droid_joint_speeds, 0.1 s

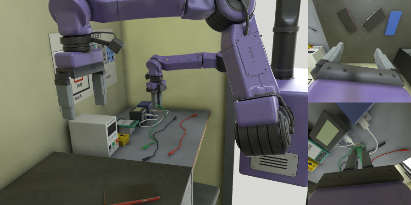R joints 107 41 68 63 73 103 9, 631 -336 102, 2 -2 -100, -38 -93 1, 18. L joints 165 -15 -42 91 54 -106 -8, 425 406 339, 0 0 -100, 0 100 0, 94. Torso joints 735. Base. Camera 22 838 512, 45 -85 -29, -89 -46 -5

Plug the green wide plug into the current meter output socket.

[-0.13, -0.03, 0.05, 0.21, 0.10, -0.25, -0.68, 1.00, -0.01, 0.00, 0.01, -0.01, 0.00, 0.00, 0.01, 0.00, 0.000, 0.000, 0.000, 0.00]
